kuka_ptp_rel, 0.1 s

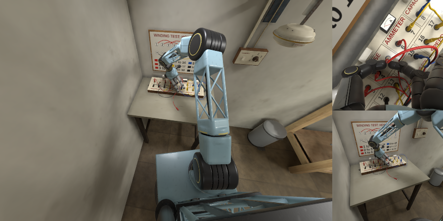R joints 5 51 21 81 -49 57 -158, 871 2 64, 12 -38 -92, -96 -28 -1, 3, tips 0 -15 159, 30 127 155, 0 11 161, -30 117 163. Torso joints 445. Base. Camera 13 196 787, 58 -7 -81, -12 -99 0

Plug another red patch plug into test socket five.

GRIP(0.0)
